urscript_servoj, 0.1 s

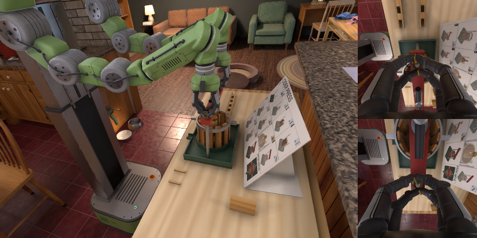R joints -13 38 27 50 115 154 124, 635 -74 271, 0 0 -100, 100 5 0, 0, tips 17 -12 146, 18 2 144, -18 13 147, -18 -1 144. L joints -6 32 40 42 63 -151 -116, 637 144 271, 0 -1 -100, 100 -7 0, 0, tips 19 2 144, 18 -11 147, -18 -3 145, -18 11 147. Torso joints 789. Base. Camera 787 -651 668, -34 74 -58, 93 34 -11
servoj([-0.2185, 0.6640, 0.4786, 0.8749, 1.9991, 2.6942, 2.1678]) # right
rq_move(255) # right
set_thumb([0.017, -0.012, 0.146]) # right
set_index([0.018, 0.002, 0.144]) # right
set_middle([-0.018, 0.013, 0.147]) # right
set_ring([-0.018, -0.001, 0.144]) # right
servoj([-0.0972, 0.5652, 0.6897, 0.7314, 1.0942, -2.6299, -2.0191]) # left
rq_move(255) # left
set_thumb([0.019, 0.002, 0.144]) # left
set_index([0.018, -0.011, 0.147]) # left
set_middle([-0.018, -0.003, 0.145]) # left
set_ring([-0.018, 0.011, 0.147]) # left
set_torso([0.789])
set_base([0.000, 0.000, 0.0000])

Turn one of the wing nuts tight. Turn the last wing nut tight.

servoj([-0.2168, 0.6603, 0.4845, 0.8751, 1.9923, 2.7040, 2.1744]) # right
set_thumb([0.017, -0.009, 0.144]) # right
set_index([0.018, -0.002, 0.142]) # right
set_middle([-0.018, 0.006, 0.145]) # right
set_ring([-0.018, 0.002, 0.143]) # right
servoj([-0.0987, 0.5626, 0.6937, 0.7339, 1.1008, -2.6373, -2.0330]) # left
set_thumb([0.019, 0.000, 0.143]) # left
set_index([0.018, -0.005, 0.145]) # left
set_middle([-0.018, 0.001, 0.143]) # left
set_ring([-0.018, 0.005, 0.145]) # left
set_base([0.000, 0.000, -0.0002])
